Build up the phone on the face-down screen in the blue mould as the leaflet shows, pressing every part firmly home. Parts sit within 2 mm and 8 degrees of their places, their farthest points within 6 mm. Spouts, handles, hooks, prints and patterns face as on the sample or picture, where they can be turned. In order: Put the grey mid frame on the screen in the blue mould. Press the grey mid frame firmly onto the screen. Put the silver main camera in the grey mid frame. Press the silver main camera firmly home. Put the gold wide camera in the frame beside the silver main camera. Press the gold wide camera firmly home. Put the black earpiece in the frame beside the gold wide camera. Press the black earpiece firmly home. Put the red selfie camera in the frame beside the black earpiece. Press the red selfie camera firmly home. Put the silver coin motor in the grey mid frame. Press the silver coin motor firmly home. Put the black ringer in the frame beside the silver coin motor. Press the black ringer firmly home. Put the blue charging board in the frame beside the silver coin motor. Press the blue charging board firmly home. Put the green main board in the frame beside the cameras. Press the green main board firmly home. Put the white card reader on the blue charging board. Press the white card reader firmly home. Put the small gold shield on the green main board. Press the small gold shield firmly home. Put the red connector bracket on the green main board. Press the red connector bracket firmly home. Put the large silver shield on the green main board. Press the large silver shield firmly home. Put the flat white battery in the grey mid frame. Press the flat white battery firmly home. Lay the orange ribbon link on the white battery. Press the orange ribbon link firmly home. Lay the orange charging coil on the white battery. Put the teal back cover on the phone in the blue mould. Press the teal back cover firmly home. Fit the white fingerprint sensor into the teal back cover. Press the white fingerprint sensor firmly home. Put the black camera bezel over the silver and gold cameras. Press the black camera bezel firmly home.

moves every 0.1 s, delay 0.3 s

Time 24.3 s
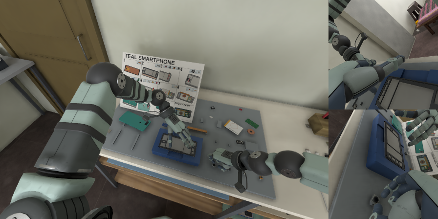C548 R553654310500600500432500573005t514526591i515553592m505537562r491534556e614566252 L516641333519596479435529570041t566436575i522385588m504378593r487413602e463557325 E522548

Lt492521511i492555523m500571508r503558515
Lt482532507i495565513m501579478r506581488
Lt473538497m502555461r506564459
Lr504529462
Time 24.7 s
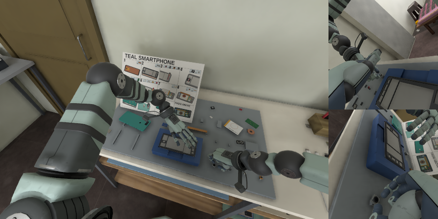C548 R553654310500600500432500573005t514526591i515553592m505537562r491534556e614566252 L516641333519596479435529570018t549417567i519391593m503382595r485383587e463557325 E522548

Lt487516495
Lt495505498r500501494
L499501499t497503499i501505499m500501496r500500496
L500508499t498502499
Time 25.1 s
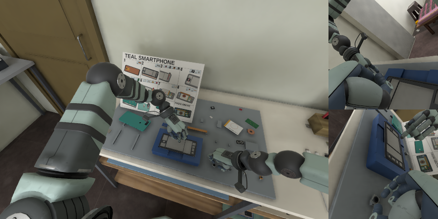C548 R553654310500600500432500573005t514526591i515553592m505537562r491534556e614566252 L516641333519596479435529570000t524456570i513454606m505462569r492466563e463557325 E522548

L500516499
L500516499m500500499
L499509499
L499505499501500499500
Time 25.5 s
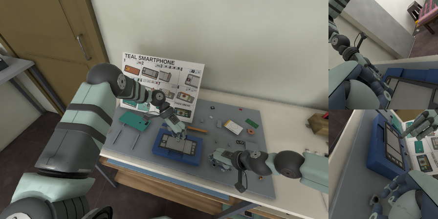C548 R553654310500600500432500573005t514526591i515553592m505537562r491534556e614566252 L516642333519596479435529570000t518462568i514459605m505464563r492467556e463558325 E522548

L499504499
L500503499
L501503500
L503503501i499498501
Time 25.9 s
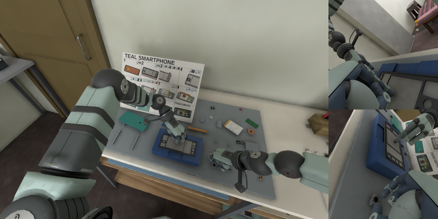C548 R553654310500600500432500573005t514526591i515553592m505537562r491534556e614566252 L516647333520596479435529570000t518463567i515461604m505464562r492467556e464562326 E522548

L503503502
L502505501
L500507499
L498508498
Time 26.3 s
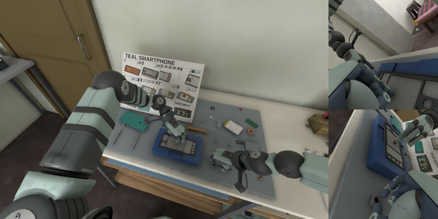C548 R554654310500600500432500573005t514526591i515553592m505537562r491534556e614566252 L517648334520596479435529570000t518463567i515461604m505464562r492467556e464564327 E522548

L496510498
L496512498
L497514498
L497516498
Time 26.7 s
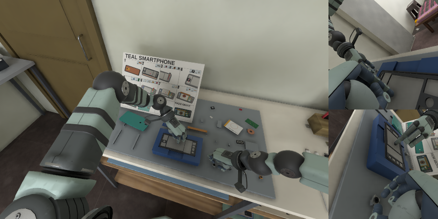C548 R554654310500600500432500573005t514526591i515553592m505537562r491534556e614566253 L517648334521596480435529571000t518463567i515461604m505464562r492467556e464564327 E522548

R499500501 L498517498
R497502503500498500500 L498519498i500498501
R495504504500497501500 L497520498
R500500501500500500500 L500501501500500500500i499497501
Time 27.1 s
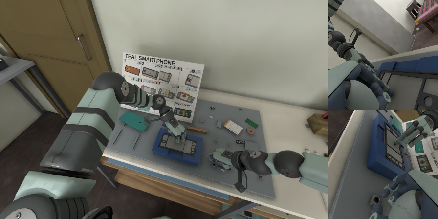C547 R554654310500600500432500573005t514526591i515553592m505537562r491534556e614566253 L517648335522596480436530571000t518463567i514460605m505464562r492467556e464565328 E522548

Li499497501
hold
Li500499500
R500499498 Li500501500
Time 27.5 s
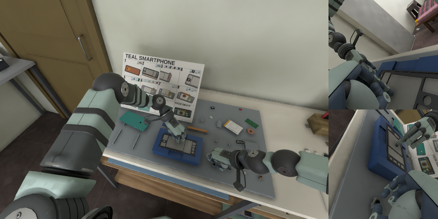C548 R553655311500600500431500572005t514526591i515553592m505537562r491534556e613567254 L517648335522595479436530571000t518463567i514459605m505464562r492467556e464565328 E522548

L499501498
R498501501 L497501498500500502500i500499500
R495503503500498500500 L495500497499499503500i500501500
R495504502 L495497497
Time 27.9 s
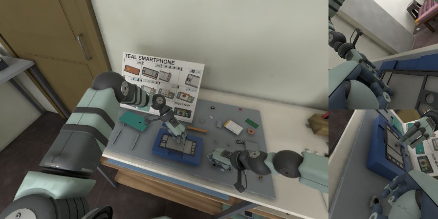C548 R553654310500600500431500572005t514526591i515553592m505537562r491534556e613566252 L517648334522595480436530571000t518463567i514459605m505464562r492467556e463564327 E522548

R497503501 L497493499500500501500i501503499
R499503499 L502491501i500501500
L505493503
L504496503
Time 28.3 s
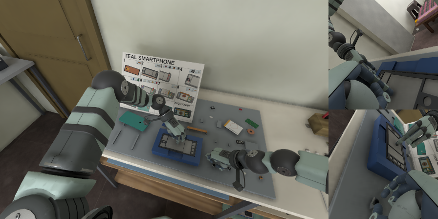C548 R552655311500600500430500571005t514526591i515553592m505537562r491534556e612567254 L516648334520596479435529570000t518463567i514459605m505464562r492467556e463563326 E522548

R500501499 L502499501
Rt500499500
hold
hold
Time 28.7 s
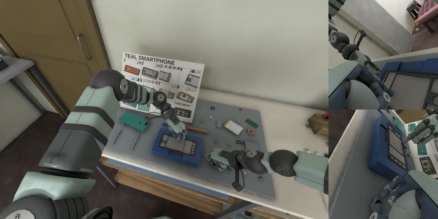C548 R552656311500600500430500571005t514527590i515553592m505537562r491534556e612567254 L517645335520596480435528570000t518463567i514460605m505464562r492467556e463563326 E522548

Rt501498501
R500500498t501499501i500499500
Rt500503501i500496500
Rt500504501i501495500
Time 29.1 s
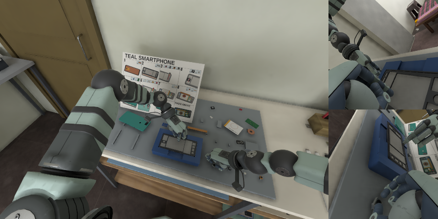C548 R552656311500600500430500571005t514527590i515553592m505537562r491534556e612567254 L517645335520596479435528570000t518463567i514460605m505464562r492467556e464563326 E522548

Ri501495500
Rt500502501i501495500
Rt500499499i500498498r500500499
Rt500502498i500496497m500500498r500500497
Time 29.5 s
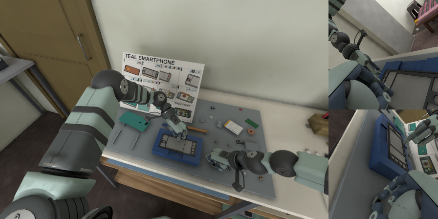C548 R552656311500600500430500571001t515529590i515550592m505537562r491534556e612567254 L517645335520596479435528570000t518463567i514460605m505464562r492467556e464563326 E522548

Rm500500497
Rt501504499i501496498
Rm500500497r500500498
Rr500500498
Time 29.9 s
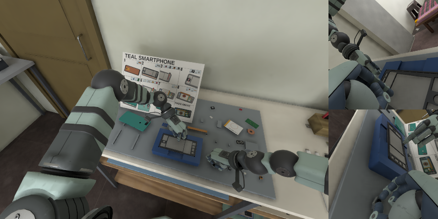C548 R552656311500600500430500571001t515529590i515548592m505537562r491534555e612567254 L517645335520596479435528570000t518463567i514460605m505464562r492467556e464563326 E522548

Rm500500497r500500498 L499499499
R499498499 L499497499500497501500
R499494499t500503499m500500497r500501498 L498493498500492503500
R497488501500498500500 L496490495500485505500
R494484505500495500500 L494489492500479507500
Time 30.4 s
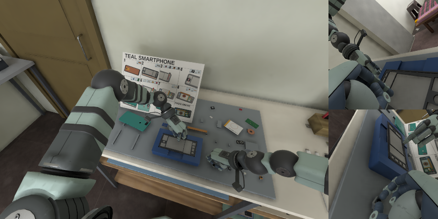C548 R552656311500600500430500571001t515529590i516548592m505537557r491534551e612567254 L517645335520596479435528570000t518463567i514460605m505464562r492467556e463563326 E522548

R488483513500491500500t500504498m500501499r500501499 L491490491500474508500
R481485521500487500500 L489492490500471509500
R477489527500485500500 L488494490501469509500
R475493529500484500500 L487496490502469508500
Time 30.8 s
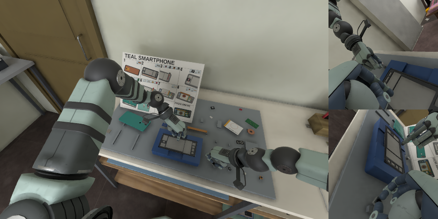C548 R551652312500600500427500569001t515529590i516548592m505537555r491535549e612564254 L516642334516597483420523555000t518463567i514460605m505464562r492467556e464552323 E522548

R475497528501484500500 L488496488502469507500
R476499527501486500500 L488497488503468507500
R481502521500489499500 L488498488503470507500
R487505514500492499500 L489500489503474505500
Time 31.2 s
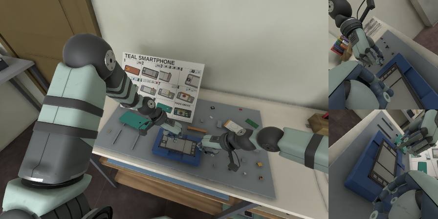C548 R542647322500600499414500552001t515529590i516548592m505538554r491536549e602561265 L511639330510599490402511515000t518463567i514460605m505464562r492467556e463536316 E522548

R493505508501496500500 L491501490503480503500
R497502503 L494502493502485503500
L497502496501491502500
R501500499500500500500
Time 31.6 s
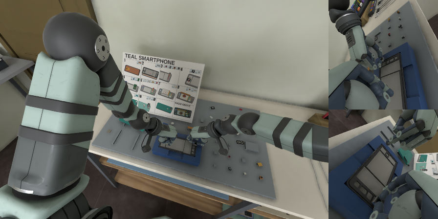C548 R534648332501600499407501536001t515529590i516548592m505538554r491536549e591563275 L506639326503600497404502471000t518463567i514460605m505464562r492467556e466527308 E522548

Re500505501
hold
hold
R500499498
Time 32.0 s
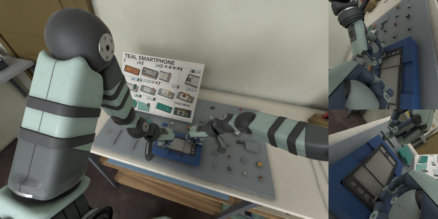C548 R533649333500600500406500535001t515529590i516548592m505538554r491536549e590564276 L504640324501600499410500457000t518463567i514460605m505464562r492467556e468525306 E522548

hold
hold
L501500499
hold
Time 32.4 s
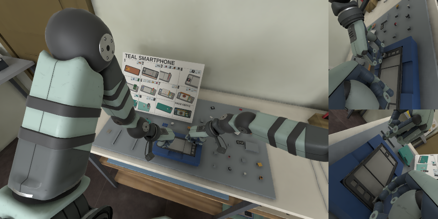C548 R533649333500600500406500535001t515529590i516548592m505538554r491536549e591565276 L504640324501600499409500458000t518463567i514460605m505464562r492467556e468525306 E522548

hold
R500500498501490500500
R499500497503483499500
R499499498502487500500
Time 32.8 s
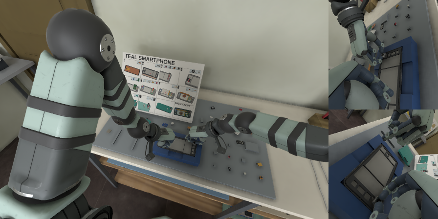C548 R533649333500600500406500535001t515529590i516548592m505538554r491536549e591565276 L504640324501600499409500458000t518463567i514460605m505464562r492467556e469526306 E522548

R499500498
R500501498500499500500
L500499499
R500501499
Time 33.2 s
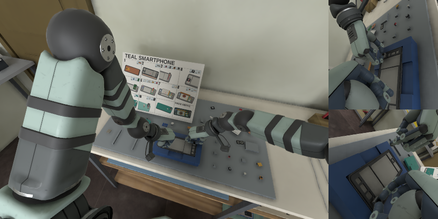C548 R533649333500600502402500519001t515529590i516548592m505538554r491536549e588564277 L504640324501600499409500458000t518463567i514460605m505464562r492467556e469526306 E522548

hold
hold
R500500499
hold
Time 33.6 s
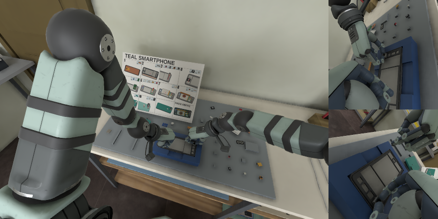C548 R533650333500600502402500518001t515529590i516548592m505538554r491536549e588564277 L504640324501600499409500458000t518463567i514460605m505464562r492467556e469526306 E522548

hold
hold
hold
hold
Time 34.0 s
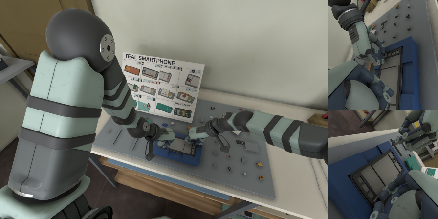C548 R533650333500600502402500518001t515529590i516548592m505538554r491536549e588565277 L504640324501600499409500458000t518463567i514460605m505464562r492467556e469526306 E522548

R501500499
hold
hold
R500498499
R500497499
R500496499
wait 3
R499499499496501501500
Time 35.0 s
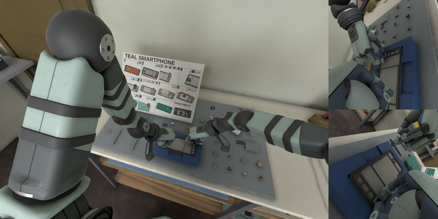C548 R533650333500600502402500518001t515529590i516548592m505538554r491536549e588564277 L504640324501600499409500458000t518463567i514460605m505464562r492467556e469526306 E522548

R498500499493502502500
R498500499494502502500
hold
R500500499
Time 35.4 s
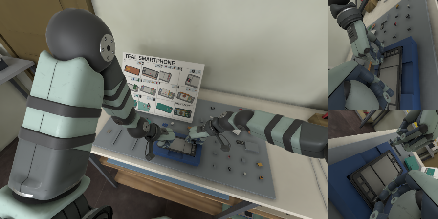C548 R533649333500600502402500519001t515529590i516548592m505538554r491536549e588564277 L504640324501600499409500458000t518463567i514460605m505464562r492467556e469526306 E522548

R500501499
R499501499
R499501499
R500501499
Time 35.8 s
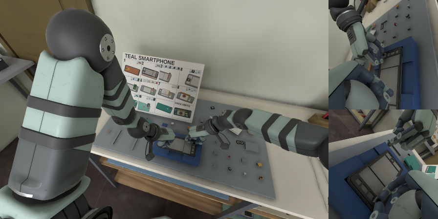C548 R532650332498600495402499521001t515529590i516548592m505538554r491536549e587565278 L504640324501600499409500458000t518463567i514460605m505464562r492467556e469526306 E522548

hold
hold
Rt500502499i500498499
Rt500500501i500499500
Rt500499500i500501500
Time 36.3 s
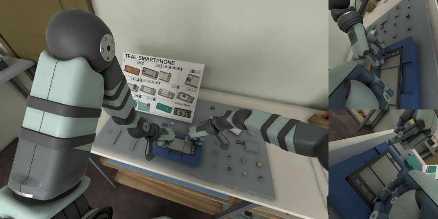C548 R532650333498600495402499521001t515529590i516548592m505538554r491536549e587566278 L504640324501600499409500458000t518463567i514460605m505464562r492467556e469526306 E522548

hold
Rt500498500i500502500
Ri500502500
Rt500497500i500502500
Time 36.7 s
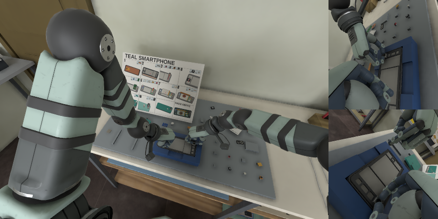C548 R533650333498600495402499521002t515529590i516548592m505538554r491536549e587566278 L504640324501600499409500458000t518463567i514460605m505464562r492467556e469526306 E522548

hold
hold
Rt500500501i500501500m500499503r500499502
Rt500501501i499501500m500500505r500499504
Rm500500505r500499505
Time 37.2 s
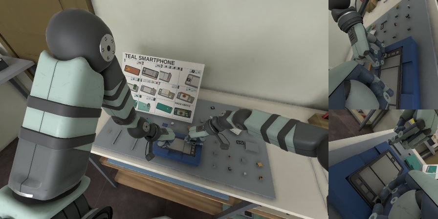C548 R533650333498600495402499521006t515526590i516551592m505538554r491536549e587566278 L504640324501600499409500458000t518463567i514460605m505464562r492467556e469526306 E522548

Rm500500505r500499504
R500497498m500499503
R500493498m500500502
R505491496m500500501r500500501
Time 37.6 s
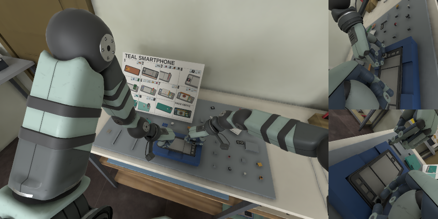C548 R533650333498600495402499521006t515526591i515552592m505537559r491534553e587566278 L504640324501600499409500458000t518463567i514460605m505464562r492467556e469526306 E522548

R514491491500501500500
R525492485501502500500i500501500m500500501 L503498499501500499500
R534494480501502500500e528494479 L509495501501500498500
R540496477501502500500e530496475 L517494503502500496500
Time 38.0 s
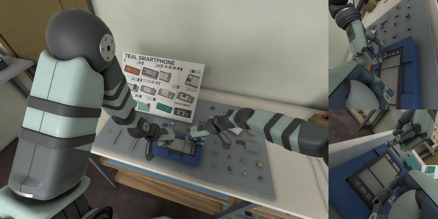C548 R534648332498600495402499521005t515526591i515552592m506537561r491534555e588564277 L504640324501600499409500458000t518463567i514460605m505464562r492467556e469526306 E522548

R544498475501503500500 L526496506503500494500
R546499475501503499500 L534499508504500492500
R545500475501503499500 L539502510505500490500
R545502474501503499500 L539506510505500489500
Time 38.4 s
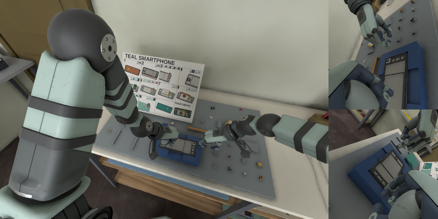C548 R549646323498600496403499524006t515526591i515553592m506537562r491534555e599561269 L509638326505600501410505458000t518463567i514460605m505464562r492467556e469525306 E522548

R545503474501503500500 L535509508505500490500
R545504475500503500500e519503470 L526510505504500492500
R545505475500504499500 L516511503503500495500
R542507476501503499500 L507509502
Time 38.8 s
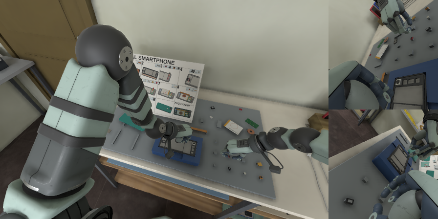C548 R569646313499600498404499529006t515526591i515553592m506537562r491534555e610558255 L526640330519598507411521459000t518463567i514460605m505464562r492467556e474532309 E522548

R538508478501502499500 L501504500501500499500
R529510482500502499500 L498501499500500499500
R519511488
R511510493500501500500
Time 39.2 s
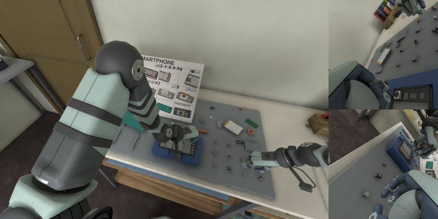C548 R588649303499600500406499533006t515526591i515553592m506537562r491534555e617559241 L533644332525596511413527459000t518463567i514460605m505464562r492467556e478540314 E522548

L499499500
hold
hold
hold
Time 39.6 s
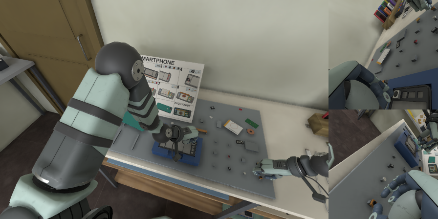C548 R596654298499600500407499535006t515526591i515553592m506537562r491534555e619561237 L532645332526596510413528459000t518463567i514460605m505464562r492467556e478540314 E522548

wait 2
R498499501 L498499500
hold
R498498500
L498500500
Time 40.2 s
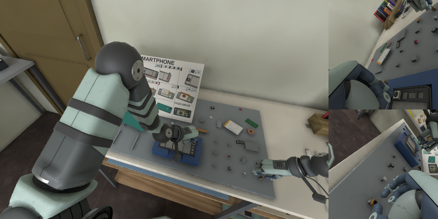C548 R596654298499600500406499535006t515526591i515553592m506537562r491534555e619561237 L532644332526596511413528459000t518463567i514460605m505464562r492467556e478540314 E522548

hold
hold
L499502499501500500500
L498506498
L498508499
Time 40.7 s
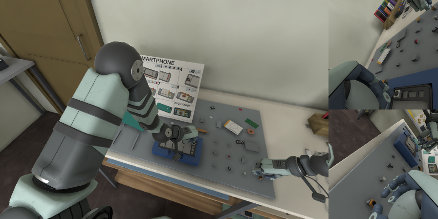C548 R596653299499600500406499535006t515526591i515553592m506537562r491534555e619561237 L532644332526596510413528459000t518463567i514460605m505464562r492467556e477540314 E522548

L498507500
L498507499
L498509499
R499500500 L498511499i500499500
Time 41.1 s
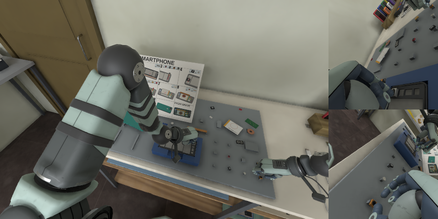C548 R596653299499600500406499535006t515526591i515553592m506537562r491534555e619561237 L532646332526596511413528459000t518463567i515460604m505464562r492467556e478542315 E522548

L497513499500501501500
L497515499
L497517498i500499500
R499503500500499500500 L496518498i500498501
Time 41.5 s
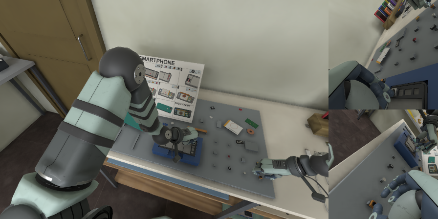C548 R596653299499600500406499535006t515526591i515553592m506537562r491534555e620562238 L533647333527595512414530459000t518463567i515461604m505464562r492467556e478544317 E522548

R499505499500497500500 L496519498
L496520498
Li500499500
L500501501500500500500
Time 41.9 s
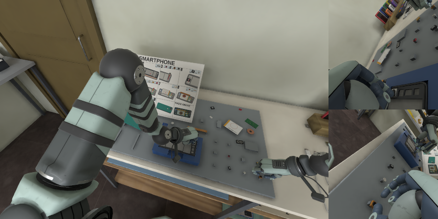C547 R596654300499600500406499535006t515526591i515553592m506537562r491534555e620562239 L533647334529595513414532460000t518463567i515461604m505464562r492467556e478545318 E522548

hold
Li499499501
R498498498 Li499498501
hold
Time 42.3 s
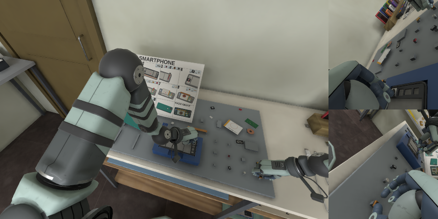C547 R596655299499600500406499533006t515526591i515553592m506537562r491534555e620562240 L533647333529595512414531460000t518463567i515460604m505464562r492467556e477544318 E522548

L498501499i500500501
R499501500 L498499498499500502500
R498502500 L496497497499500504500i500499500
R498502499 L496493497i500498500
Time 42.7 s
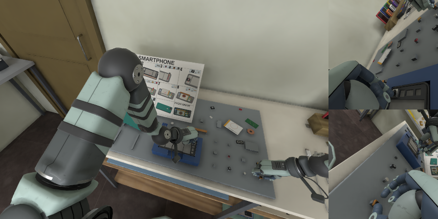C548 R596655298499600500406499533006t515526591i515553592m506537562r491534555e619562238 L533647333529595513414532460000t518463567i515460604m505464562r492467556e477544317 E522548

R498502499 L497490499i500498501
R499501499 L496492503i500499501
R499500500 L495494506
R499500500 L496497505
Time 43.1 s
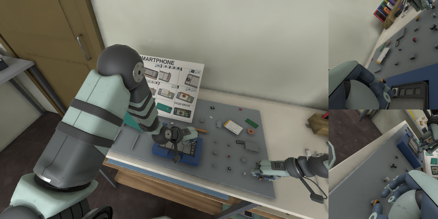C548 R595656298499600500406499533006t515526591i515553592m506537562r491534555e619562238 L532645332526596512413529460000t518463567i515461604m505464562r492467556e477541315 E522548

hold
R499500499
hold
hold
